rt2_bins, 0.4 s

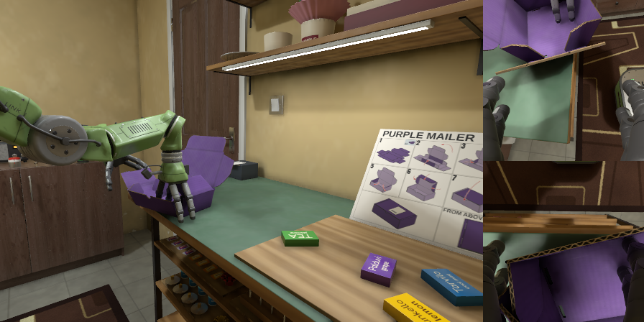R 509 -67 856, 1 -2 -100, -3 100 -2, 126, tips 19 -74 147, 18 74 147, -18 74 146, -18 -74 147. L 479 248 903, 19 -76 -63, -97 -7 -21, 126, tips 18 74 147, 18 -74 147, -18 -74 146, -18 74 147. Base. Camera 160 -803 1136, 63 76 -16, 77 -64 1

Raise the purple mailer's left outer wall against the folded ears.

0 128 128 128 128 128 128 0 128 128 128 128 128 128 128 128 128 128 128 128 142 116 121 96 160 160 0 128 128 128 128 128 128 128 128 128 128 128 128 128 128 128
